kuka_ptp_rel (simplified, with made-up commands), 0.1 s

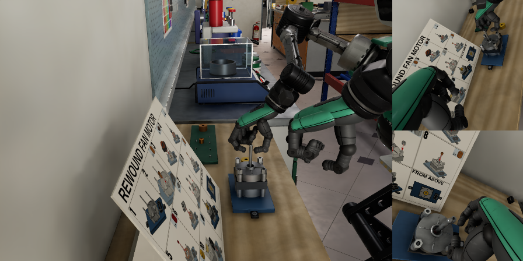R joints 129 31 -112 122 71 -77 112, 462 -31 960, 1 10 -100, 96 -27 -2, 9, tips 18 30 106, 18 64 107, 7 44 74, -10 40 66, -21 39 59. L joints 92 91 -53 122 113 -77 -10, 402 284 1092, 2 -1 -100, -71 71 -2, 8, tips 17 -30 106, 18 -64 108, 6 -43 75, -10 -40 66, -22 -39 60. Torso joints 211. Base. Camera 573 762 1363, 3 -92 -39, -100 -2 -3

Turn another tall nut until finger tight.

R: PTP_REL {A1 -0.15, A2 -1.48, A3 0.37, A4 0.31, A5 0.41, A6 -2.61, A7 4.82}
R: GRIP(8.4)
L: GRIP(8.8)
